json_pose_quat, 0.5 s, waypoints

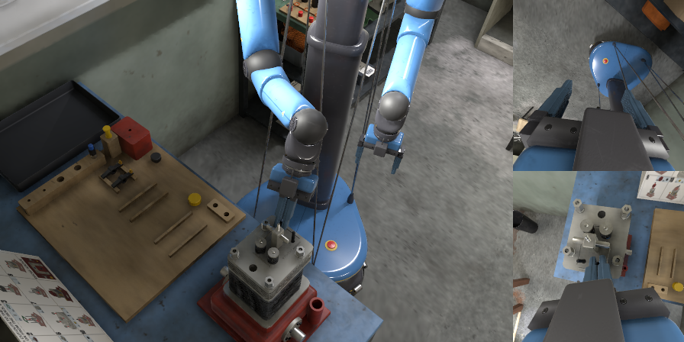R 567 60 1071, 56 -2 -83, -3 -100 0, 6. L 160 217 892, 0 0 -100, 0 -100 0, 94. Base. Camera 1188 216 2040, -59 -21 -78, -35 93 2
{"right": {"position": [0.567, 0.060, 1.071], "rotation": [0.007, 0.955, -0.015, 0.295], "gripper": 0.006}, "left": {"position": [0.160, 0.217, 0.892], "rotation": [0.001, 1.000, -0.001, 0.001], "gripper": 0.094}, "base": [0.000, 0.000, 0.000]}

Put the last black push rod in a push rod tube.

{"right": {"position": [0.567, 0.060, 1.066], "rotation": [0.008, 0.955, -0.014, 0.295], "gripper": 0.000}, "left": {"position": [0.160, 0.216, 0.891]}}
